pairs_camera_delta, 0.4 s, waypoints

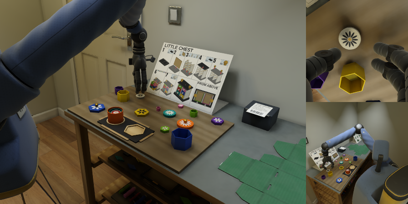R -75 -78 1256, -3 90 42, 28 42 -86, 52, tips 0 -38 176, 15 36 178, -15 37 178. Base. Camera 545, 2 -91 -42

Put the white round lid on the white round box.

position x=+7 y=+9 z=+27 rotation rx=+0.6 ry=+4.7 rz=+1.6 thumb thumb_x=+0 thumb_y=+0 thumb_z=+0 index index_x=+0 index_y=+0 index_z=+0 middle middle_x=+0 middle_y=+0 middle_z=+0 | base forward=+0 left=+0 turn_left=+0.0
